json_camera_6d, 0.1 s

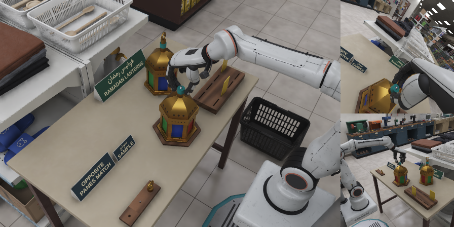R 41 -94 1167, -5 64 77, -83 -46 32, 26, tips 20 42 176, 34 90 178, 9 89 178, -15 61 79, -31 59 72. Base. Camera 1059, 5 -66 -75
{"arm": {"position": [0.041, -0.094, 1.167], "rotation": [-0.560, 0.619, -0.551, -0.827, -0.461, 0.322], "gripper": 0.026, "thumb": [0.020, 0.042, 0.176], "index": [0.034, 0.090, 0.178], "middle": [0.009, 0.089, 0.178], "ring": [-0.015, 0.061, 0.079], "little": [-0.031, 0.059, 0.072]}, "base": [0.000, 0.000, 0.000]}

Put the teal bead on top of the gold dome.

{"arm": {"position": [0.041, -0.095, 1.166], "rotation": [-0.560, 0.619, -0.550, -0.827, -0.461, 0.322], "gripper": 0.033, "thumb": [0.020, 0.039, 0.176], "index": [0.034, 0.093, 0.178], "middle": [0.009, 0.093, 0.178], "ring": [-0.015, 0.060, 0.081], "little": [-0.031, 0.059, 0.075]}, "base": [0.000, 0.000, 0.000]}
